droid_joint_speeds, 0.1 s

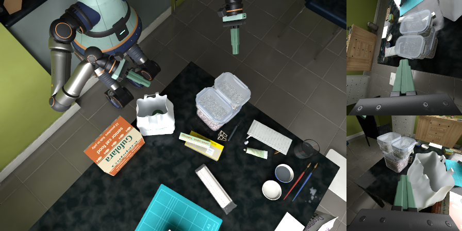R joints 49 49 -24 137 -128 85 37, 471 -164 998, 80 36 -49, 40 -92 -2, 0. L joints 124 31 -120 62 -47 48 -66, 670 160 1059, 59 -46 -66, -80 -21 -56, 0. Torso joints 213. Camera 838 -451 1841, -22 28 -94, 76 64 1

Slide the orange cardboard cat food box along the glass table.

[0.18, -0.49, -0.50, -0.30, -0.58, -0.02, 0.03, 1.00, -0.31, 0.08, 0.20, -0.19, 0.28, -0.18, 0.12, 1.00, 0.000]
